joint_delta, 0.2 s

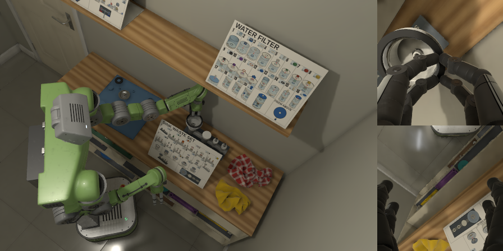R joints -11 -54 94 79 105 164 27, 363 -141 200, 0 0 -100, 0 100 0, 126, tips 18 -74 147, 18 74 147, -18 74 147, -18 -74 147. L joints 11 56 2 47 130 135 27, 677 316 190, 0 1 -100, 4 100 1, 0, tips 19 5 146, 18 -8 147, -18 -9 147, -18 7 147. Torso joints 777. Base. Camera 274 -549 1775, 19 43 -88, 97 -20 12

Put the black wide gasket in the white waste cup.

Ri500500500m500500500 L500503488495517476517500t500493497i500511495m500510495r500487494 B500500500
